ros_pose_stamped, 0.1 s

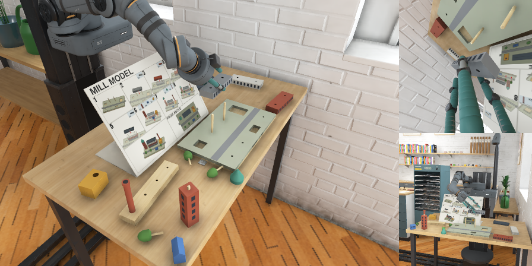R 626 65 179, -2 78 -62, 3 -62 -78, 63. Base. Camera 1066 -731 650, -43 67 -61, 84 54 0
pose: {position: {x: 0.6265, y: 0.0652, z: 0.1790}, orientation: {x: -0.901, y: -0.016, z: 0.002, w: 0.434}}
gripper: {position: 0.0627}
base: {forward: 0.0000, left: 0.0000, turn_left: 0.000}

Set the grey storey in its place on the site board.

pose: {position: {x: 0.6540, y: 0.0311, z: 0.1610}, orientation: {x: -0.900, y: -0.009, z: -0.005, w: 0.435}}
gripper: {position: 0.0542}
